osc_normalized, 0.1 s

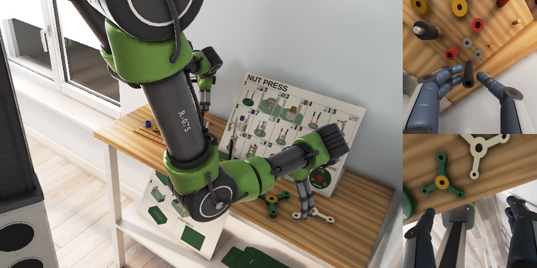R 531 -147 99, 0 0 -100, 13 -99 0, 126, tips 0 -75 146, 12 74 147, -12 74 147. L 615 426 77, -1 0 -100, 42 91 0, 24, tips 0 21 145, 12 -20 147, -12 -20 147. Base. Camera -88 -629 770, 47 70 -55, 85 -52 7

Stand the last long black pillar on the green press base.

[0.000, 0.000, 0.000, 0.000, 0.000, 0.000, -1.00, 0.000, 0.000, 0.000, 0.000, 0.000, 0.000, 0.000, 0.000, 0.000, 0.001, 0.000, -0.006, 0.000, 0.000, 0.000, 0.61, 0.000, 0.000, 0.000, 0.000, 0.000, 0.000, 0.000, 0.000, 0.000, 0.000, 0.000, 0.000]
